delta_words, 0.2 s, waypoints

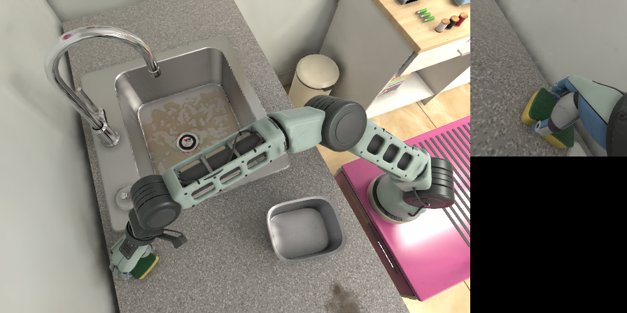R -224 686 18, -7 99 -8, -66 -11 -75, 51, tips 13 6 105, 17 70 105, 4 69 106, -10 70 102, -23 71 92. Camera 709, 0 92 39, 100 0 0

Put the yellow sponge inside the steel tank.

R right 1 up 1 close 15t500509500i500500500m500502500r500497500l500499500
